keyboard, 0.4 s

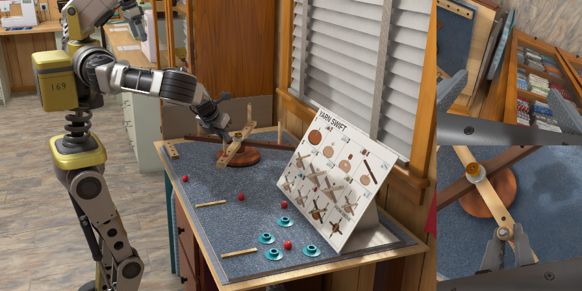R 7 617 1547, 36 82 44, 78 0 -63, 13. L -335 341 2002, 23 97 11, -43 0 90, 110. Base. Camera 778, -1 39 92, 100 2 0

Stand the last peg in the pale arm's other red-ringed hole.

R> d2 f10 x13
